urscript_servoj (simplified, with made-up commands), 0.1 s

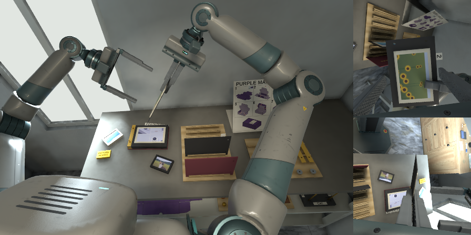R joints 106 43 -71 97 126 -91 -97, 551 -139 484, -7 54 -84, 34 81 49, 4. L joints 92 25 -65 80 131 -76 -107, 609 -52 468, -26 -80 -53, 34 -59 73, 126. Torso joints 739. Base. Camera 19 -142 907, 67 -3 -74, -12 -99 -6
right: servoj([1.8538, 0.7586, -1.2351, 1.6851, 2.2015, -1.5909, -1.6959])
right: rq_move(248)
left: servoj([1.6139, 0.4278, -1.1419, 1.4019, 2.2873, -1.3294, -1.8687])
left: rq_move(4)
set_torso([0.739])
set_base([0.000, 0.000, 0.0000])

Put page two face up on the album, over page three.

right: servoj([1.8292, 0.7541, -1.1953, 1.6736, 2.2459, -1.5952, -1.7744])
right: rq_move(255)
set_base([0.000, 0.000, 0.0002])
